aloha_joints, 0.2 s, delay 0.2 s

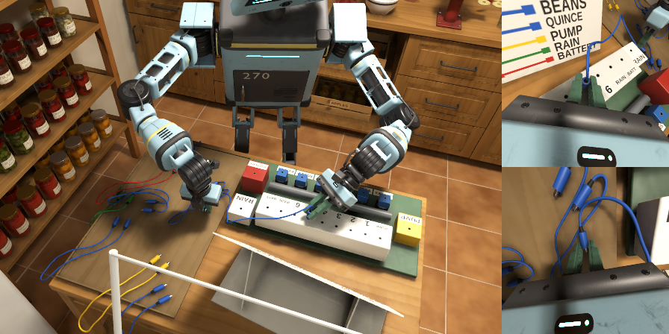R joints 108 33 -94 78 -85 86 -122, 554 -208 20, -16 5 -99, 25 97 1, 13. L joints 83 32 -49 85 -98 61 -28, 637 96 112, 34 -70 -63, -90 -44 1, 13. Torso joints 419. Base. Camera 1311 -75 1023, -68 0 -73, 0 100 1
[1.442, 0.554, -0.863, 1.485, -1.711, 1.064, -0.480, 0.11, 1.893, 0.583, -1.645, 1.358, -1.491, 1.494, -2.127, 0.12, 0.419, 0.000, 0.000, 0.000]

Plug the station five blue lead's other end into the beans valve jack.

[1.431, 0.550, -0.871, 1.469, -1.716, 1.060, -0.493, 0.00, 1.945, 0.594, -1.618, 1.377, -1.459, 1.557, -2.115, 0.00, 0.419, 0.000, 0.000, 0.000]
